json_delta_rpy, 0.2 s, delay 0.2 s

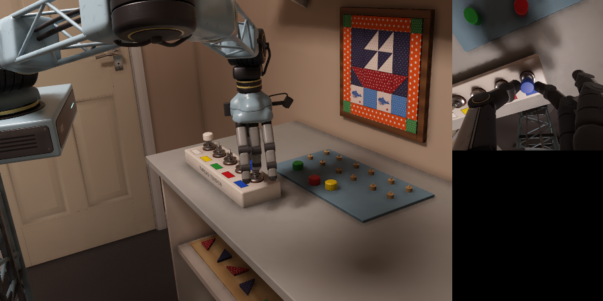R 600 17 101, 1 0 -100, -14 -99 0, 24, tips 0 -25 176, 30 95 176, 0 22 178, -30 95 176. Base. Camera 351 -1066 541, 15 93 -35, 98 -19 -8

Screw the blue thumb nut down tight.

{"arm": {"position": {"x": 0.1, "y": 0.1, "z": -0.9}, "rotation": {"roll": 0.0, "pitch": -0.1, "yaw": 9.5}, "grip": 0.17, "thumb": {"thumb_x": 0.0, "thumb_y": -3.0, "thumb_z": 1.0}, "middle": {"middle_x": 0.0, "middle_y": 5.1, "middle_z": 1.0}}}
